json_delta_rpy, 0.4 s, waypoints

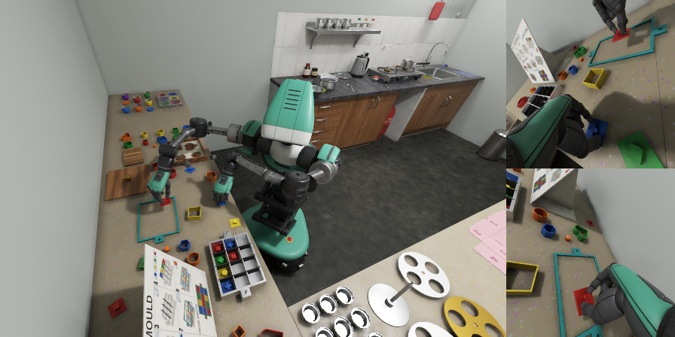R 620 -356 73, -2 -1 -100, 99 17 -2, 9, tips 15 30 124, 15 63 126, 7 44 66, -10 42 59, -21 40 54. L 445 -180 20, 0 1 -100, -100 -9 0, 15, tips 15 -26 124, 15 -67 125, 6 -44 74, -10 -40 66, -21 -39 60. Base. Camera 1048 289 854, -69 -35 -64, -50 86 7

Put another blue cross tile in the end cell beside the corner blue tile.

{"right": {"position": {"x": 0.1, "y": 0.1, "z": -0.1}, "grip": 0.00, "thumb": {"thumb_x": -0.4, "thumb_y": 4.9, "thumb_z": -1.0}, "index": {"index_x": 0.6, "index_y": -5.4, "index_z": -1.3}, "middle": {"middle_x": 0.0, "middle_y": 0.0, "middle_z": 0.6}, "ring": {"ring_x": -0.1, "ring_y": -0.5, "ring_z": 0.4}, "little": {"little_x": 0.5, "little_y": 0.5, "little_z": -0.2}}, "left": {"position": {"x": -0.1, "y": 0.0, "z": -0.2}, "grip": 0.07, "thumb": {"thumb_x": 0.0, "thumb_y": -5.0, "thumb_z": 0.0}, "index": {"index_x": 0.0, "index_y": 6.1, "index_z": 0.1}, "middle": {"middle_x": -0.9, "middle_y": 0.1, "middle_z": 0.1}, "ring": {"ring_x": -0.1, "ring_y": -0.2, "ring_z": -0.4}, "little": {"little_x": 0.4, "little_y": 0.6, "little_z": -0.8}}}
